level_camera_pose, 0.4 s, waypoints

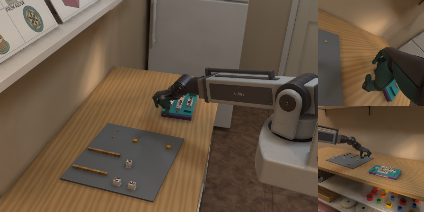R 49 868 1636, -8 99 12, -53 -14 84, 19, tips 16 21 105, 17 73 106, 6 36 87, -9 32 79, -18 32 70. Base. Camera 1753, 2 46 89, 100 -5 0
R512717659492599512447486584019t500500500i500500500m500500500r500500500l500500500 B500500500

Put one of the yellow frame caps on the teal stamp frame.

R500718640493600504417492556013t500503499i501496498m500499497r500499498l501500499
